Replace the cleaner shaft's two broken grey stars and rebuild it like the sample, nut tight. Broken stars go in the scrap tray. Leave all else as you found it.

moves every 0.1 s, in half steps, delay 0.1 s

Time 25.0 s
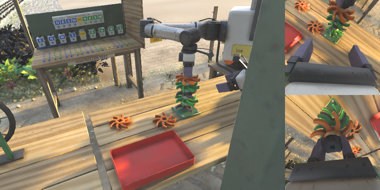C532 R548617482500600500493500400041e500575549 L580615448432550553562500579094e691587407

R496500500498382500500
R496500500500380500500
R496500500500380500500e500506500
R496500498500380500500
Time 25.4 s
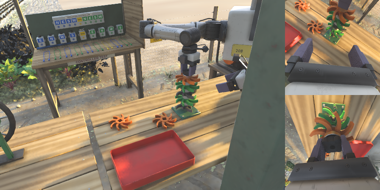C532 R548617483500600501578500437041e500576548 L580615448432550553562500579094e691587407

R498500498500380500500e498500502
R498500498500382500500
R498500498500380500500
R498500498500406500500
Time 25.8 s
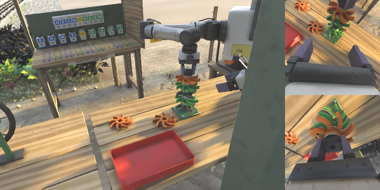C532 R548617483499600500598500517041e500577548 L580615448432550553562500579094e691587407

R498500498500452500500
R498500498500486500500
hold
hold
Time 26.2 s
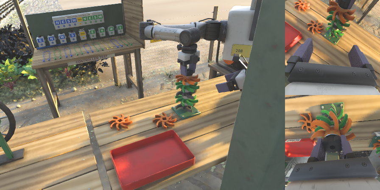C532 R548617483499600500588500548041e500577548 L580615448432550553562500579094e691587407

R500500498500506500516
R500500498500516500500
R500500498500552500500e500494500
R498500498500592500500
